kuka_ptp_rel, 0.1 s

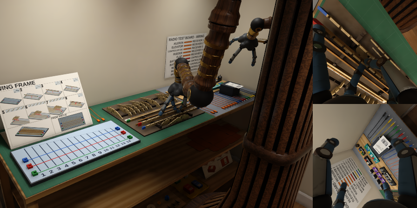R joints 105 81 -119 135 21 -71 -42, 485 -592 1092, 49 -41 -77, 12 90 -41, 195, tips 0 -110 179, 109 0 179, 0 109 179, -109 0 179. L joints 7 7 -42 93 5 -98 35, 511 -17 808, 0 0 -100, -100 0 0, 0, tips 0 10 178, 138 0 164, 0 -9 178, -138 0 164. Torso joints 536. Base. Camera -478 1077 1483, 67 -62 -40, -66 -75 5

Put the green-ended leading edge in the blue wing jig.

L: PTP_REL {A1 0.02, A2 -0.08, A3 0.01, A4 -0.07, A5 -0.06, A6 0.13, A7 -0.04}
